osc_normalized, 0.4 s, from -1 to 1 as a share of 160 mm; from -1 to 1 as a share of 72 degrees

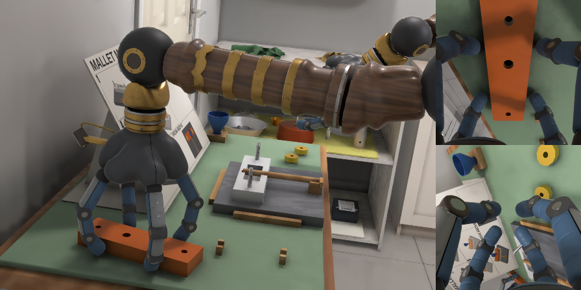R 584 -241 127, 71 10 -70, -49 78 -39, 36, tips 0 -28 179, 27 0 179, 0 28 179, -28 0 179. L 666 301 35, 0 0 -100, 73 -68 0, 106, tips 0 62 179, 63 0 179, 0 -63 179, -63 0 179. Camera 249 994 470, 38 -87 -32, -90 -42 8

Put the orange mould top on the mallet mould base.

[0.000, 0.000, 0.000, 0.000, 0.000, 0.000, 0.62, 0.000, 0.000, 0.000, 0.000, 0.000, 0.000, 0.000, 0.000, 0.000, 0.000, 0.000, 0.000, 0.001, -0.003, -0.023, 0.000, 0.000, 0.000, 0.08, 0.000, -0.045, 0.000, -0.035, 0.000, 0.000, 0.000, 0.035, 0.000, 0.035, 0.000, 0.001]
